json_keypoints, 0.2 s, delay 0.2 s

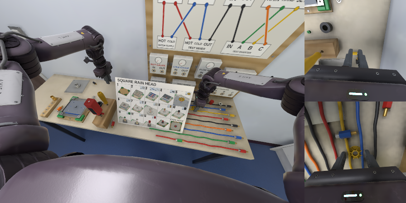R 567 -228 20, 0 0 -100, 100 -5 0, 52. L 595 390 149, 0 0 -100, 99 -17 0, 14. Base. Camera 130 13 634, 57 9 -81, 16 -99 0
{"right": {"points": [566.7, -227.7, 140.5, 530.5, -226.1, 20.5, 602.9, -229.9, 20.5]}, "left": {"points": [595.3, 390.2, 269.4, 611.6, 387.3, 149.3, 578.3, 393.1, 149.4]}, "base": [0.0, 0.0, 0.000]}

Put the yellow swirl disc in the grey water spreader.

{"right": {"points": [566.2, -227.1, 133.9, 533.0, -225.6, 13.9, 599.4, -229.0, 13.9]}, "left": {"points": [595.3, 390.0, 269.4, 611.6, 387.1, 149.4, 578.2, 392.9, 149.5]}}
